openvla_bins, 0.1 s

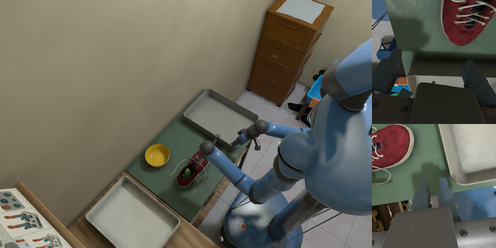R 287 115 1555, -48 45 76, 65 -39 65, 16. L 147 177 1505, 20 26 95, -73 -61 32, 94. Base. Camera 1497, -1 -56 -83

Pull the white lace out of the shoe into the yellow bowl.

128 128 128 128 128 128 44 128 128 128 128 128 128 255 136 139 130
